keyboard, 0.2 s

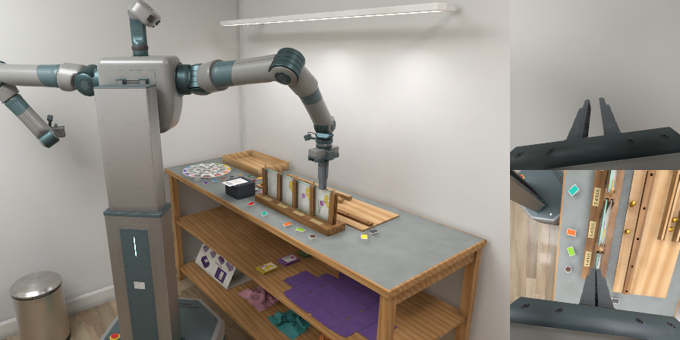R 267 589 1658, 0 100 1, 81 0 58, 2. L -1056 413 2169, -36 -4 93, 93 1 36, 22. Base. Camera 774, -1 30 96, 100 2 0

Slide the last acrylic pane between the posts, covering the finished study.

R> f1 z24
